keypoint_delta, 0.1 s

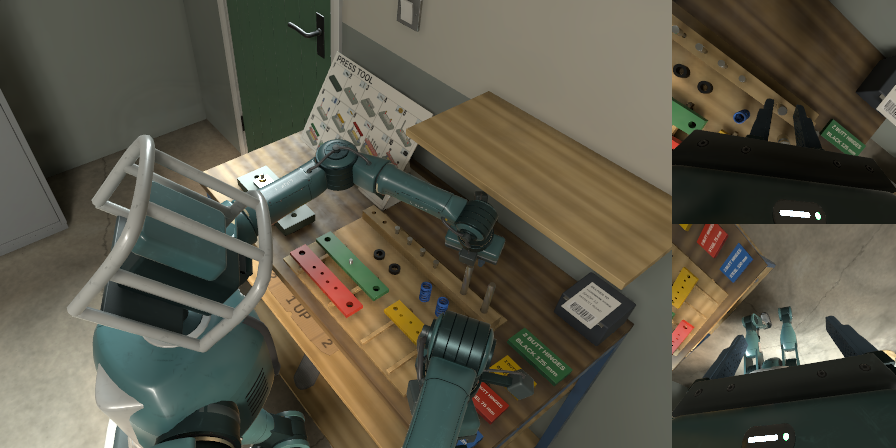R 137 718 322, 0 100 0, 14 0 -99, 110. L 304 895 784, 20 91 36, 88 0 -48, 29. Base. Camera 1055, 0 71 70, 100 0 0

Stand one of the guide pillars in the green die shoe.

R500500500 L500505501 B500500500
